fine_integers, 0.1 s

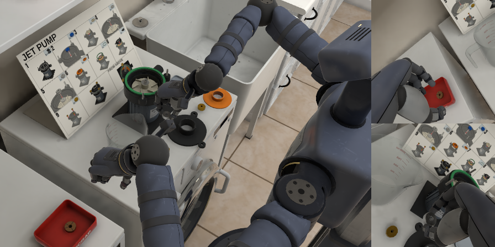R 499 8 139, 0 0 -100, 100 0 0, 9, tips 15 29 124, 15 63 125, 7 44 64, -9 41 57, -21 40 52. L 462 322 216, 0 0 -100, -100 0 0, 25, tips 14 -19 125, 15 -74 125, 7 -43 74, -10 -40 66, -22 -39 60. Base. Camera 118 760 1059, 26 -61 -75, -87 -49 11
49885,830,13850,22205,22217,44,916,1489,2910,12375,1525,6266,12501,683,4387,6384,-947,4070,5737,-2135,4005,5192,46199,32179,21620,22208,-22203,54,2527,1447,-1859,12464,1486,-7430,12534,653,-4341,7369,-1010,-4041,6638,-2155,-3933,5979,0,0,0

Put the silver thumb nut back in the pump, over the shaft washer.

50986,260,18536,22209,22210,0,0,1618,4501,11910,1739,4742,12007,681,4486,6268,-956,4084,5726,-2108,4027,5155,46179,32165,21616,22210,-22204,53,2583,1456,-1859,12465,1483,-7430,12535,652,-4347,7386,-1014,-4057,6644,-2131,-3932,5980,-14,1,1
